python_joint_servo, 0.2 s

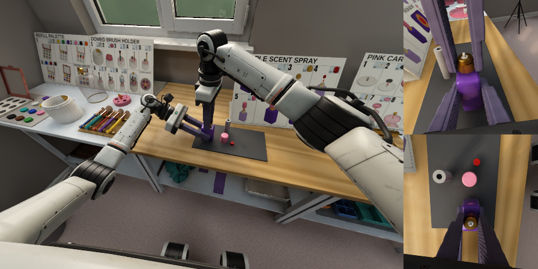R joints 85 -5 -67 54 -109 105 159, 539 32 94, 0 0 -100, -97 24 0, 25. L joints 44 16 -22 64 -88 90 -76, 539 32 36, -10 -90 -42, -99 11 0, 34. Torso joints 216. Base. Camera 149 10 445, 68 8 -73, 12 -99 0
right.servo_j([1.477, -0.085, -1.172, 0.940, -1.895, 1.837, 2.771])
right.gripper.move(0.025)
left.servo_j([0.776, 0.279, -0.392, 1.121, -1.542, 1.570, -1.325])
left.gripper.move(0.034)
torso.move(0.216)
base.move(0.000, 0.000, 0.000)

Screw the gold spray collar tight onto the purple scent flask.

right.servo_j([1.475, -0.086, -1.167, 0.940, -1.901, 1.839, 2.865])
right.gripper.move(0.040)
left.servo_j([0.775, 0.279, -0.391, 1.122, -1.541, 1.570, -1.324])
left.gripper.move(0.024)
